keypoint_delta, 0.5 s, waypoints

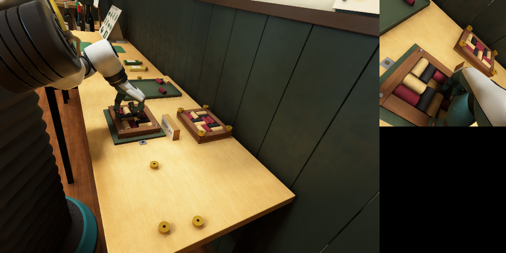R -161 382 632, -14 99 -8, 87 16 47, 39, tips 15 10 124, 15 83 125, 6 44 73, -10 41 63, -22 39 57. Base. Camera 430, 8 53 84, 99 -15 0

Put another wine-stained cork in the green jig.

R506484619569503459524497506t500500500i500501500m500500501r500499503l500500503 B500500500
